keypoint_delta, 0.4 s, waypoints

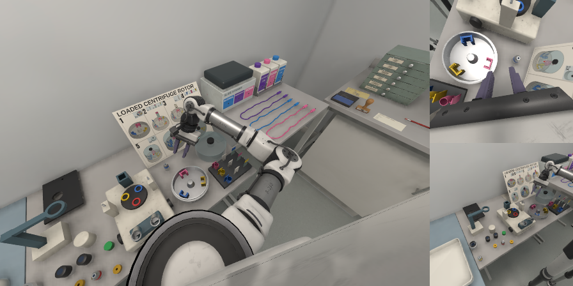R -153 534 387, -35 87 -35, -91 -22 36, 33. Base. Head -17 50. Camera 1447, 0 77 64, 100 0 0

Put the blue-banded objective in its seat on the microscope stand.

R406495455561523577552534539 B500500500 E501500
